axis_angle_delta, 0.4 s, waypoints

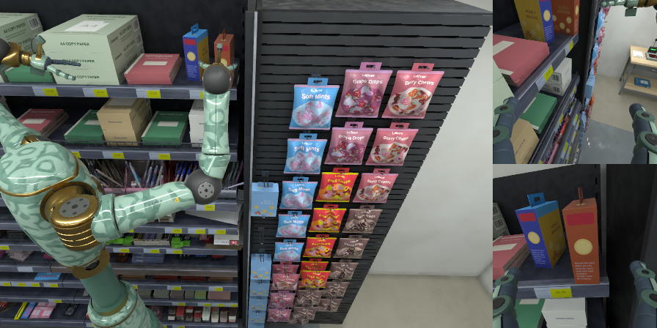R 498 -70 1823, 64 76 -12, 75 -65 -7, 83, tips 0 -50 96, 0 49 97. L 195 186 1809, 82 -42 -39, -47 -88 -3, 83, tips 0 50 96, 0 -49 97. Camera -9 -704 2102, 55 56 -62, 72 -69 1

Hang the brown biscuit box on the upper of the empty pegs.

right position: 3.6 3.4 2.7; rotation: -0.19 -0.71 -0.68 6.3
left position: 0.0 0.2 0.0; rotation: 0.64 -0.73 -0.24 0.1
